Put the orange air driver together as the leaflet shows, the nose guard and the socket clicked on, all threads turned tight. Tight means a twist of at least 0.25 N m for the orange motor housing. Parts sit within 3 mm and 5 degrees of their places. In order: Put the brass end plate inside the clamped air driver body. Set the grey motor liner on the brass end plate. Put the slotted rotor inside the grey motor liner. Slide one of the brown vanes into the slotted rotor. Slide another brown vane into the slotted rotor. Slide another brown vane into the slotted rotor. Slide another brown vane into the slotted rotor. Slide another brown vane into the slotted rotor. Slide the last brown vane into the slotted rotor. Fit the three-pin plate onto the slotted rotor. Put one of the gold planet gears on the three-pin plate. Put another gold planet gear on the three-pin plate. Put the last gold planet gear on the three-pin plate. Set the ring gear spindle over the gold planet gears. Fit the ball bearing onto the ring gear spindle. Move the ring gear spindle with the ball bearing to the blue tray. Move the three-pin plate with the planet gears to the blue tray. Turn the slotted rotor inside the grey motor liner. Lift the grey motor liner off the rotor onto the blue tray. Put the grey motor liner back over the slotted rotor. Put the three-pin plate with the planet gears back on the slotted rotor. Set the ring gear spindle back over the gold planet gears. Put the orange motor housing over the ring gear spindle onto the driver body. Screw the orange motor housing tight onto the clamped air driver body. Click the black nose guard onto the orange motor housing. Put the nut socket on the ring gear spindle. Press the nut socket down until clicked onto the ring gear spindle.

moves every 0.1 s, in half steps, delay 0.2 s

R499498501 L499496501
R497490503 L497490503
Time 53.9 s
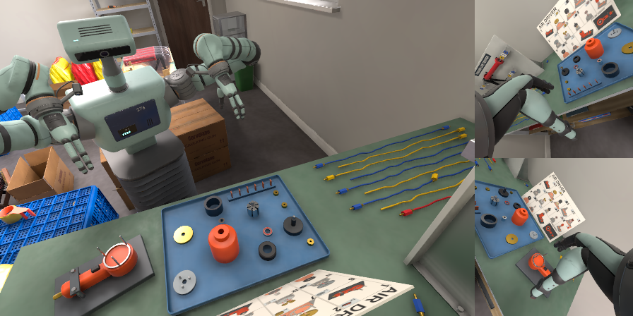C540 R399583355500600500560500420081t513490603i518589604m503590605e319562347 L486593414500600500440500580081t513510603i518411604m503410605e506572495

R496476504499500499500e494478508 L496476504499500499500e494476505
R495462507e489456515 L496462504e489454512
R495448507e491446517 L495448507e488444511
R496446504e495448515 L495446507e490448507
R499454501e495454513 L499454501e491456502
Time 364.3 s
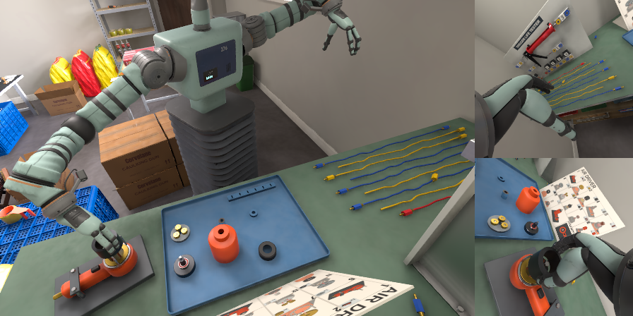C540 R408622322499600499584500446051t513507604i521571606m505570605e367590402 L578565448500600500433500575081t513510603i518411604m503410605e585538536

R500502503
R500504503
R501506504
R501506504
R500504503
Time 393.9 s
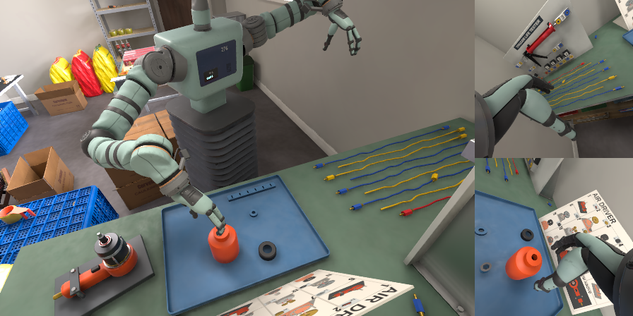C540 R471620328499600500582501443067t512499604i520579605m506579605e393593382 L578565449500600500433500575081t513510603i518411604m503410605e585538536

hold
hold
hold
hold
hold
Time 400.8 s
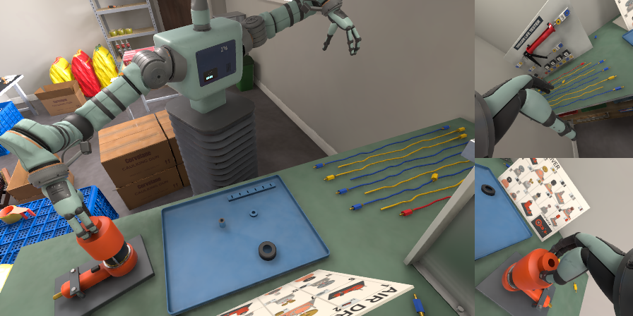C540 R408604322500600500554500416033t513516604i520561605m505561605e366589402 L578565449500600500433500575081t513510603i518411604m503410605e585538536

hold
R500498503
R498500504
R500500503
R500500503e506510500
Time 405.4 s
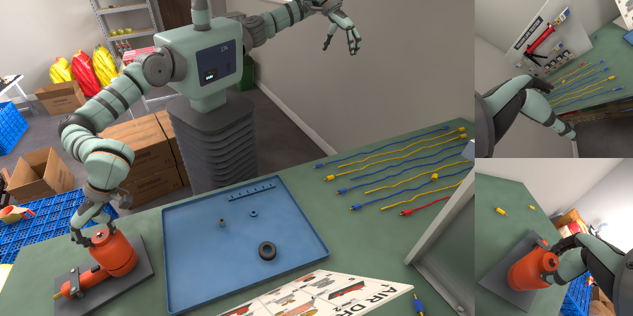C540 R408616322499600500411499454033t512516604i520561605m506562605e378582387 L578565449500600500433500575081t513510603i518411604m503410605e585538536

R498496504t502507499i499496499m500496499e497490500
R498494504t499500500i500501500m501500500e496482498
R498492504t499499500m500501500e496482498
R498490504t499499500i500502500m500502500e497484497
R500490503499496499500t500499500i500502500m500503500e497494500
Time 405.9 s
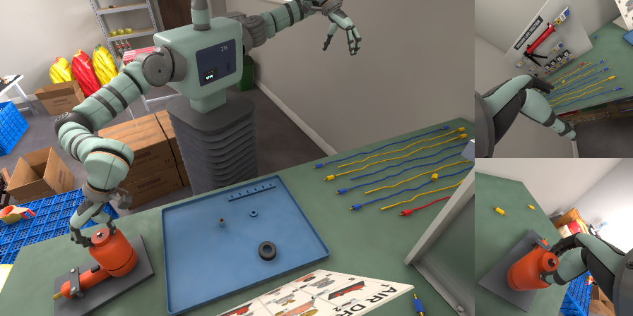C540 R408616322499600500411499454035t512515604i520562605m506563605e377580387 L578565448500600500433500575081t513510603i518411604m503410605e585538536

R500492503499486499500t500498500i500503500m500503500
R500496503501470499500t500495500i500505500m500505500
R500498503501452499500
R500498503500428500500t501497500
R500496503499408501500
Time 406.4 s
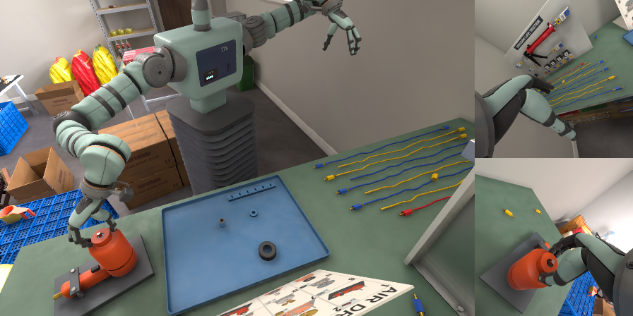C540 R408615322500600500420501439044t512511605i520567605m506567605e375580389 L578565449500600500433500575081t513510603i518411604m503410605e585538536

R497496503499398501500i500501500
R497496503499396501500
R500496503499398501500
R500498503500398500500e496526522
R499498501500396500500
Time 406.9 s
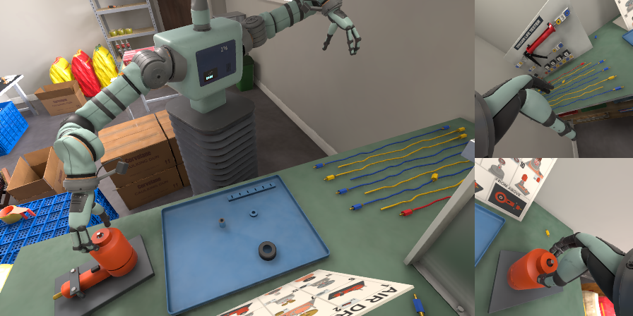C540 R408615322500600500497500400047t513509605i520569605m506569605e366590402 L578565449500600500433500575081t513510603i518411604m503410605e585538536

R500498500499396499500
R501496501497396500500e524498467
R500496503499396501500
R500496503499396501500
R500496503500398500500e550464433
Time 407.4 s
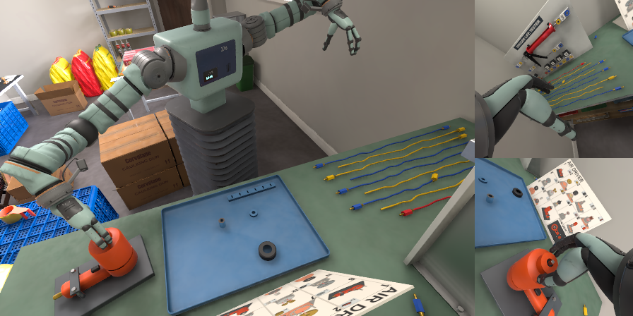C540 R408616322500600500582500442047t513509605i520569605m506569605e368593402 L578565449500600500433500575081t513510603i518411604m503410605e585538536

R503496503500398500500
R503494503499400501500
R500494503499416501500
R497494503500436500500
R498494504499466501500
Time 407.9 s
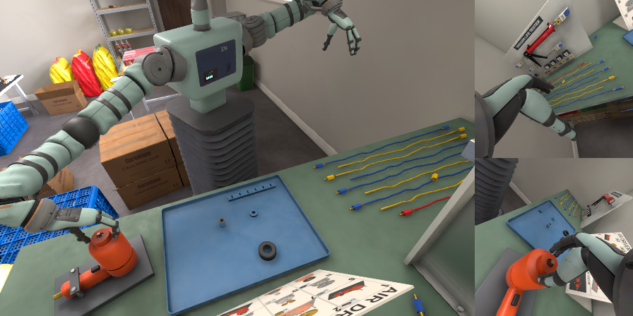C540 R408615322500600500594500534047t513509605i520569605m506569605e382582384 L578565448500600500433500575081t513510603i518411604m503410605e585538536

R498496504500490503500
hold
hold
hold
hold
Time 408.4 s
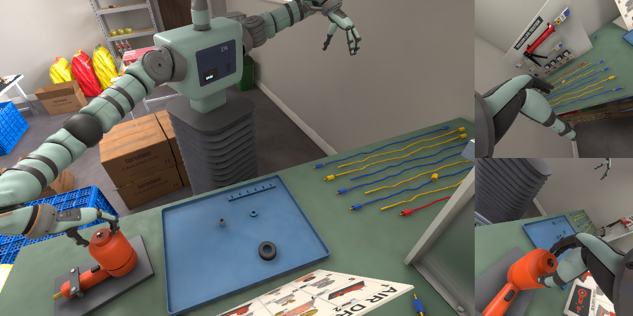C540 R407615322500600500584500554047t513509605i520569605m506569605e389577379 L578565449500600500433500575081t513510603i518411604m503410605e585538536

R503496503
R503496506
hold
hold
hold
R500500503500502500500t500503500i500497500m499497500
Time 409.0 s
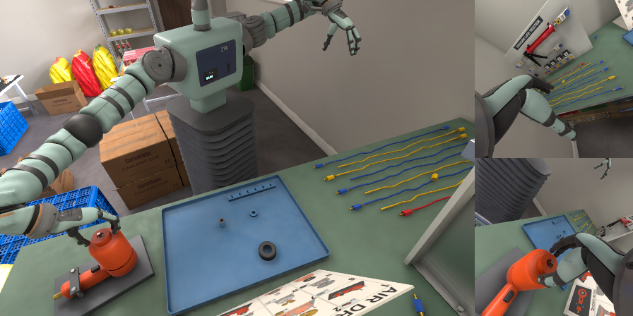C540 R408615322500600500584500554047t513509605i520569605m506569605e389578379 L578565449500600500433500575081t513510603i518411604m503410605e585538536

R500504503500504500500t500505500i500495500m499495500
R500502503500506500500t500505500m500495500
R500496503499510499500t500505500i500495500m500495500
R500494503499518499500t500504500i500495500m500495500
R500496503500530500500t500504500i500495500m500495500
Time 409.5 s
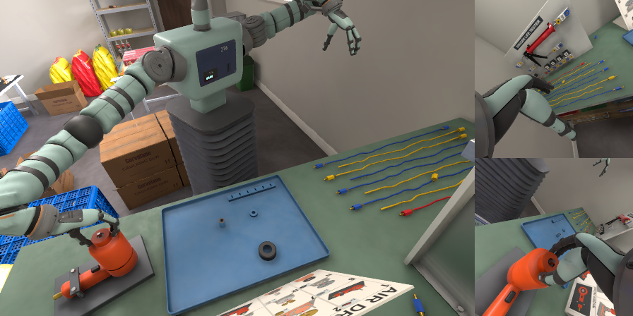C540 R408616322500600500586500550039t513513605i520565605m505565605e389579379 L578565448500600500433500575081t513510603i518411604m503410605e585538536

R500496503500546500500t500502500i500499500m500499500e469528528
R500496503500560500500t501507499i499497500m500497499
R498498504500578500500t502513498i499495499m500494498
R498498504500590500500t502514497i499494498e444540564
R500496503500596500500t504515497i499491498m500492498
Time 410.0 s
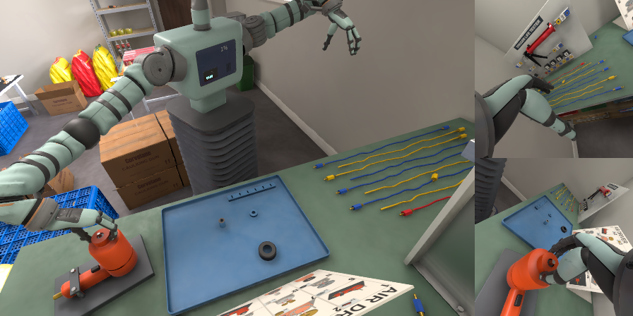C540 R408616322500600500599500510035t512515605i520562606m505562606e381584386 L578565449500600500433500575081t513510603i518411604m503410605e585538536

R501496504499596499500
R501496504499596499500e463520552
R501496504499596499500
R501496504500596500500e480500526
R501496504501596499500
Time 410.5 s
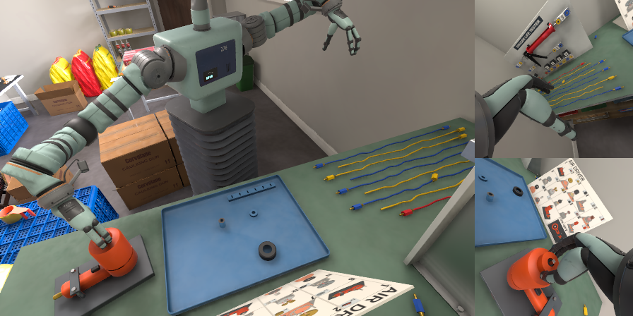C540 R408616322499600500569501428033t512516604i520562605m506562605e367592402 L578565449500600500433500575081t513510603i518411604m503410605e585538536

R501496504499598499500
R501496504500598500500e507474475
R503496503500598500500
R503496503500598500500
R503496503501596501500t505514497
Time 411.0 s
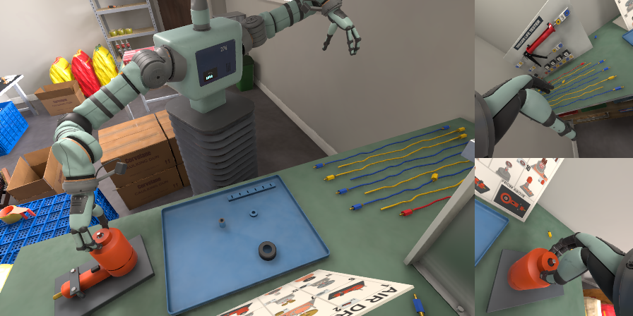C540 R408616322501600500484500401033t512516604i520562605m506562605e364588403 L578565449500600500433500575081t513510603i518411604m503410605e585538536

R503496503501594501500e545464440
R500496503501580501500
R500496503501562501500
R500494503501536501500
hold
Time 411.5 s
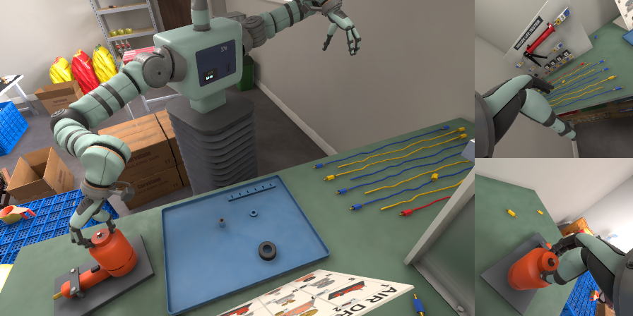C540 R408616322500600500417500445033t512517604i520562605m506562605e373578390 L578565448500600500433500575081t513510603i518411604m503410605e585538536

hold
hold
Rt504511498i499493499m499494498
R501494501t501504500i500498500m500498500
R501492501t500499500i500501500m500501500
Rt500499500i500501500
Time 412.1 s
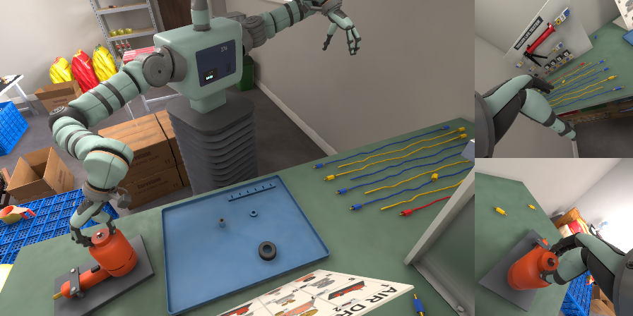C540 R408616322500600500411500454033t512516604i520562606m505562605e376575387 L578565449500600500433500575081t513510603i518411604m503410605e585538536

R500492503500494500500t500498500i500502500m500502500
R500494503500486500500t500498500i500502500m500502500
R500496503500472500500t500494500i500505500m500506500e489526515
R500496503500452500500m500506499
R500496503500428500500t501496500
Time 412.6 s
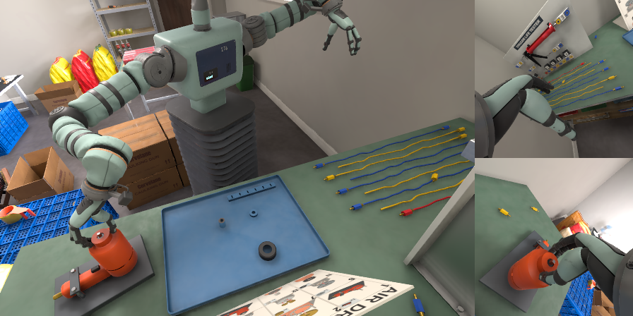C540 R408616322500600500415500447039t512514605i520565606m505565606e375576388 L578565449500600500433500575081t513510603i518411604m503410605e585538536

R498498504500408500500m500501500
R497496503499400501500
R497496503499398501500m500499500
R500496503499396501500
R500496500499396501500e496528522
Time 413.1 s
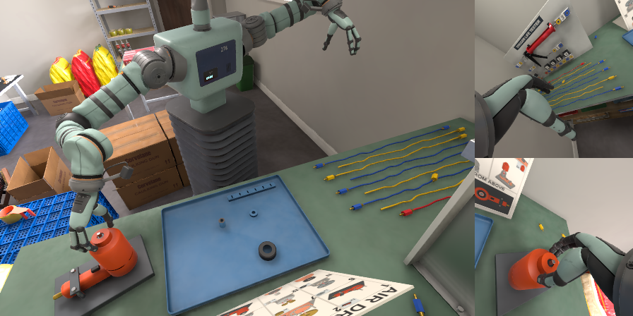C540 R408616322500600501477501403048t513509605i520569606m505570606e366586400 L578565449500600500433500575081t513510603i518411604m503410605e585538536

R500498500499396501500
R500498503500396500500
R500498503500398500500e526500469
R500496503497396500500
R500496503499396501500
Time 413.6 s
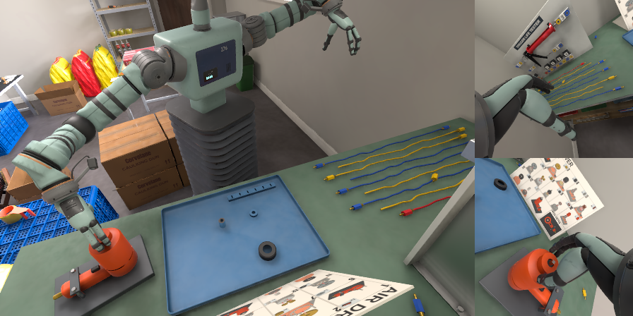C540 R408616322500600501569501427048t513509605i520569606m505569605e365591404 L578565449500600500433500575081t513510603i518411604m503410605e585538536

R501496501500396500500e553468430
R501494501500398500500
R501494501499400501500
R500494503499416501500
R498494504500436500500
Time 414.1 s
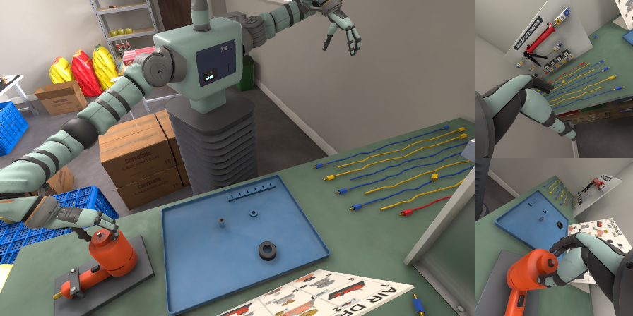C540 R408616322500600500599500517048t513509605i520569606m505569605e378585388 L578565448500600500433500575081t513510603i518411604m503410605e585538536

R497494506499464501500
hold
hold
hold
R503500503501504501500t500503500i500497500m500497500
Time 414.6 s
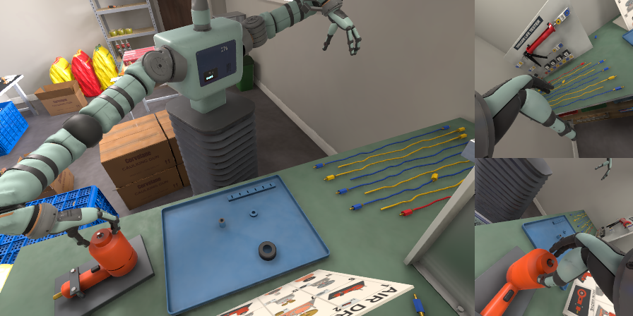C540 R408615322500600499584500554048t513509605i520569606m505569605e389578379 L578565449500600500433500575081t513510603i518411604m503410605e585538536

R503504503501506501500t500505500i500495500m500495500
R500502503500506500500t500505500
R498498504500508500500t500505500i500494500m500495500
R500494503500518500500t500504500i500494500m500495500
R500494503499530499500t500504500i500494500m500495500
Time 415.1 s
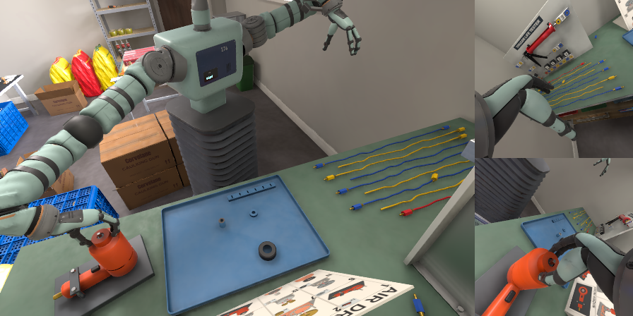C540 R408617322500600500586500551039t513513605i520565606m505565605e389579379 L578565448500600500433500575081t513510603i518411604m503410605e585538536

R500496503499546499500t500500499i499498500m500499500
R498496504500562500500t501505499i499496499m500498499e456532540
R498498504500578500500t502511498i499494498m500496498
R500498503500590500500t503515498i499492498m500494498
R500496503500596500500e449532563
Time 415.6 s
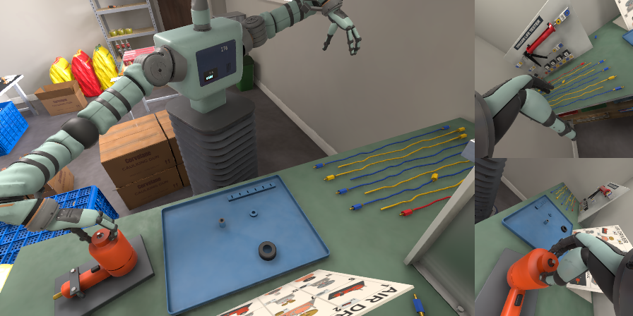C540 R408616322499600500599501510035t512514604i520561606m505562605e380584386 L578565449500600500433500575081t513510603i518411604m503410605e585538536

R500496503499598499500m499493499
R500496503499596499500
R500496503499596499500e471504540
R500496503499596499500m500493498
R500496503499596499500e487486509
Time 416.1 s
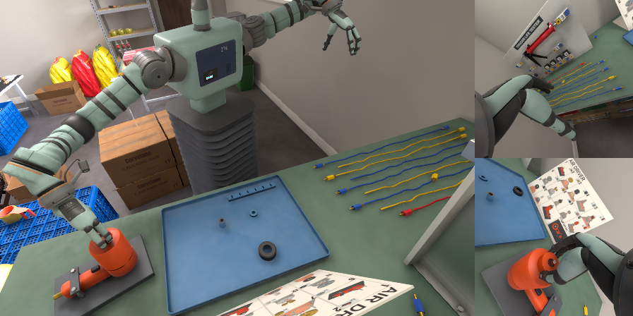C540 R408616322499600500569501428033t513516604i521561605m505562605e366590402 L578565449500600500433500575081t513510603i518411604m503410605e585538536

R500498503500596500500
R500496503501598499500e507474475
R500496503500598500500
R501498504500598500500
R501498504500596500500
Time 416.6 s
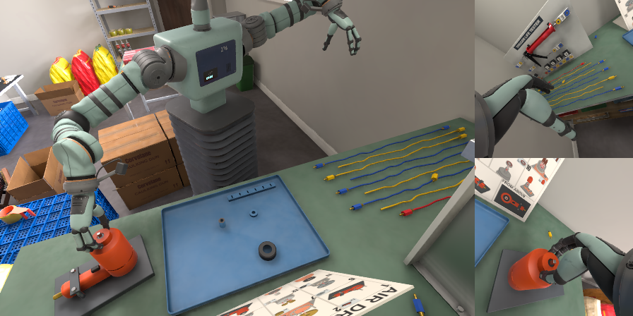C540 R408617322500600501484501401033t512516604i521561605m505562605e364586403 L578565448500600500433500575081t513510603i518411604m503410605e585538536

R500496503500594500500e547464441
R498496504500580500500
R498496504501562501500
R498496504501536501500
Rt502511498
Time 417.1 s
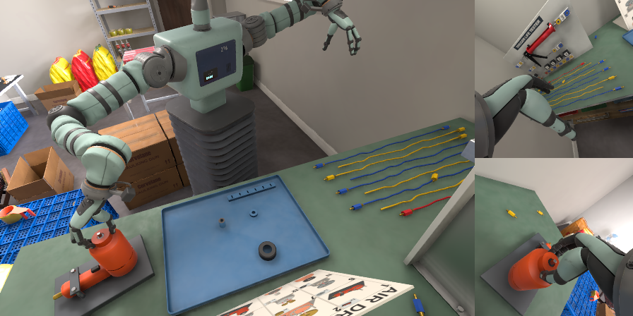C540 R408617322500600499417500445033t512517604i521561605m505563605e373576390 L578565448500600500433500575081t513510603i518411604m503410605e585538536

Rt502510498i499493499m500494498
Rt502511498i499492499m500493498
R500496503t501509499i499494499m500494499
Rt500503500i499498500m500498500
R501494504t500499500i500501500m500501500
R501492504i500502500m500502500
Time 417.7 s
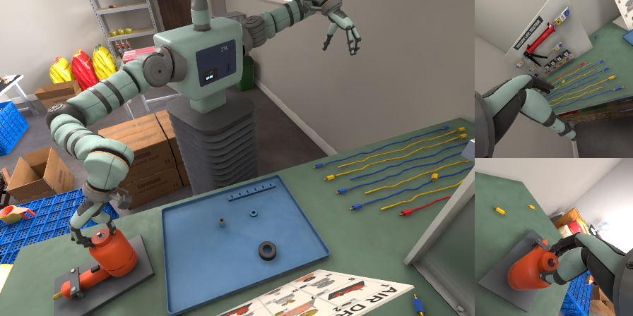C540 R408616322500600500411500454034t513516605i521561606m506562605e376573387 L578565449500600500433500575081t513510603i518411604m503410605e585538536

Rt500498500i500502500m500502500
R500494503500494500500t500498500i500502500m500502500
R500494503500486500500t500495500i500506500m500505500
R500496503500472500500e485520516
R500498503500454500500
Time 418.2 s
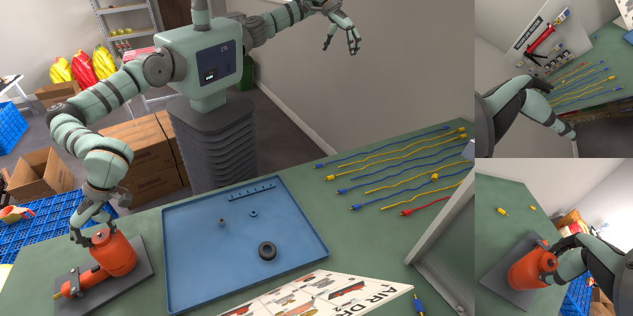C540 R408616322500600500413500451039t513513605i521565606m506565606e375573387 L578565449500600500433500575081t513510603i518411604m503410605e585538536

R500498503501428499500i499501500
R498496504499408499500
R497496503497398500500
R497496503499396501500
R499496501499396501500e485540540
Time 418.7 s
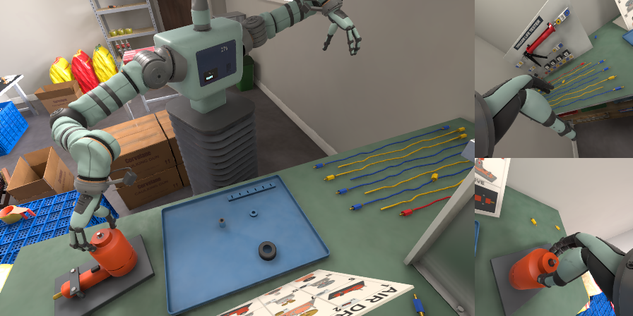C540 R408616322501600500459501409047t513510605i520569606m506569606e367581397 L578565449500600500433500575081t513510603i518411604m503410605e585538536

R500496500499398501500
R500498503499398501500
R500498503500396500500e515514487
R499496501500396500500
R501496501499396501500
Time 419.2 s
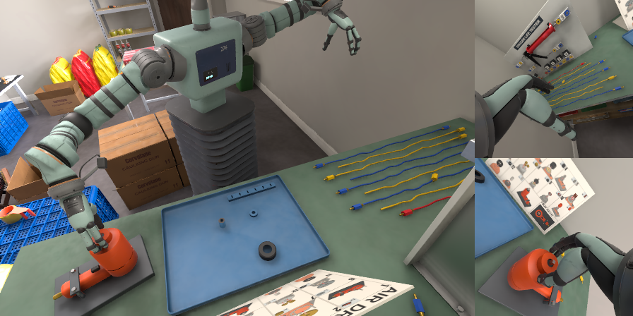C540 R408616323500600501553501415047t513510605i520569606m506569606e363589405 L578565449500600500433500575081t513510603i518411604m503410605e585538536

R501496501499396501500e547484441
R501496504500396500500
R501496504500398500500
R500494503500402500500
R500494503499416501500
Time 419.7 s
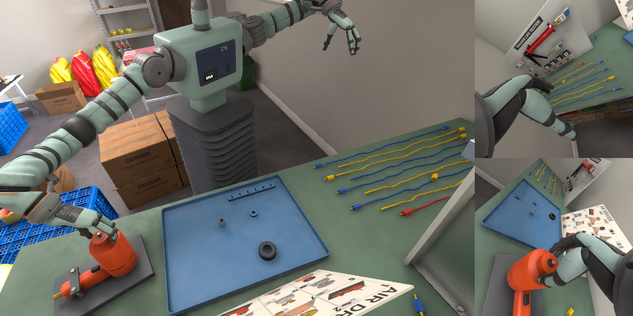C540 R408616322500600500600500498047t513510605i520569606m506569606e374586392 L578565448500600500433500575081t513510603i518411604m503410605e585538536

R500494503499436501500
R498494504499464501500
hold
hold
hold
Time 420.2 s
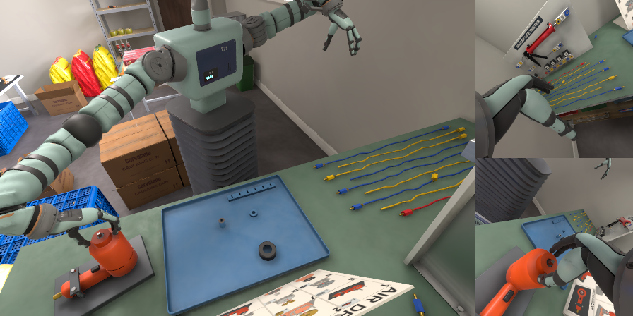C540 R408616322501600499584500554047t513510605i520569606m506569606e388578379 L578565448500600500433500575081t513510603i518411604m503410605e585538536

hold
hold
R501500501500502500500t500505500i500496500m500494500
R500504503500506500500
R501500504500508500500t500505500i500495500
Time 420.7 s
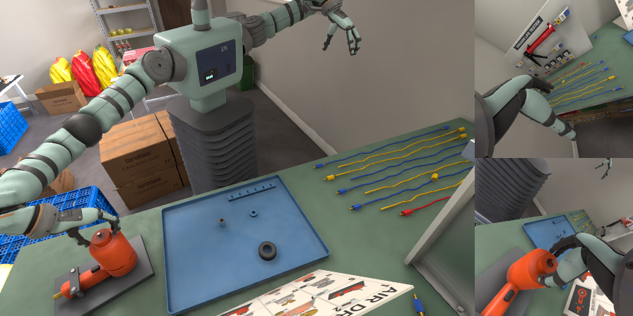C540 R408616322500600499584500554047t513510605i520569606m506569606e389577379 L578565448500600500433500575081t513510603i518411604m503410605e585538536

R501498504500508500500t500504500i500494500m500494500
R500496503500518500500t500504500i500494500m500494500
R500496503500530500500t500499500i500493500m500499500
R498496504500546500500t500503500i500497499m500498499
R498496504500560500500t501509499i499495499m499495498e456532540
